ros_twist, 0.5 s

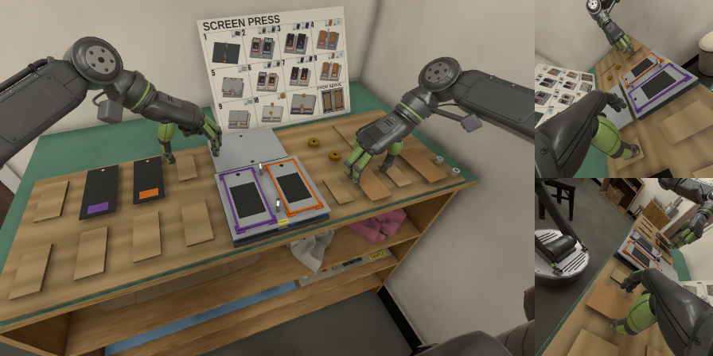R 425 -385 44, -1 1 -100, -1 100 1, 62, tips 15 8 125, 23 85 126, 6 85 125, -10 41 66, -21 39 60. L 544 -16 106, 0 -1 -100, 0 100 -1, 75, tips 15 -2 124, 24 -92 125, 6 -92 125, -10 -40 66, -22 -39 59. Base. Head -19 46. Camera 99 -28 465, 66 -22 -72, -32 -95 0

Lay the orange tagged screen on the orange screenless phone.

right_twist: {linear: {x: 0.000, y: 0.000, z: 0.000}, angular: {x: 0.00, y: 0.00, z: 0.00}}
right_gripper: {position: 0.062}
right_thumb: {thumb_x: 0.000, thumb_y: 0.000, thumb_z: 0.000}
right_index: {index_x: 0.000, index_y: 0.000, index_z: 0.000}
right_middle: {middle_x: 0.000, middle_y: 0.000, middle_z: 0.000}
right_ring: {ring_x: 0.000, ring_y: 0.000, ring_z: 0.000}
right_little: {little_x: 0.000, little_y: 0.000, little_z: 0.000}
left_twist: {linear: {x: 0.094, y: 0.190, z: -0.006}, angular: {x: 0.00, y: 0.00, z: 0.00}}
left_gripper: {position: 0.075}
left_thumb: {thumb_x: 0.000, thumb_y: 0.000, thumb_z: 0.000}
left_index: {index_x: 0.000, index_y: 0.000, index_z: 0.000}
left_middle: {middle_x: 0.000, middle_y: 0.000, middle_z: 0.000}
left_ring: {ring_x: 0.000, ring_y: 0.000, ring_z: 0.000}
left_little: {little_x: 0.000, little_y: 0.000, little_z: 0.000}
cmd_vel: {linear: {x: 0.000, y: 0.000}, angular: {z: 0.000}}
head: {pan: 0.00, tilt: 0.00}
